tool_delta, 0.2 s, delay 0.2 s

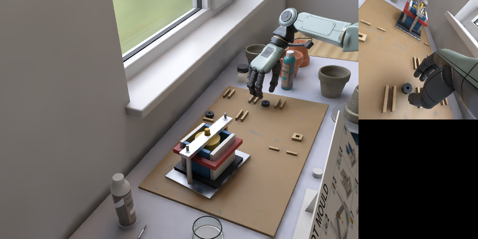R 267 657 1161, -2 100 -1, -84 -2 -54, 44, tips 19 25 149, 31 88 150, 8 88 150, -13 48 79. Camera 1478, -4 55 84, 100 7 0

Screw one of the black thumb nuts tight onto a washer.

R502500508500500499494t500504500i500497500m500496500r500500500
